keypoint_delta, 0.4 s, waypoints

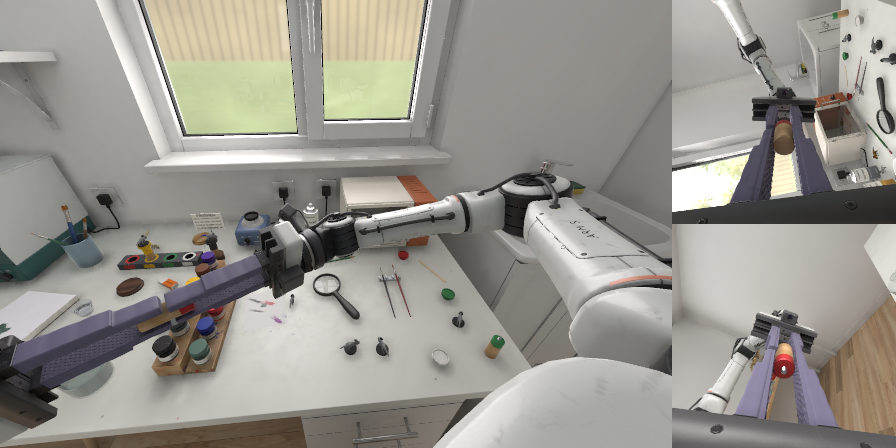R -202 269 209, -82 0 -58, -15 97 22, 23. L -226 269 192, 82 0 57, -5 100 7, 22. Base. Head -35 34. Camera 580, 0 56 83, 100 0 0

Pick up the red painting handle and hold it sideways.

R499500499497522505503478496 L499500499501478499499522502 B490500452
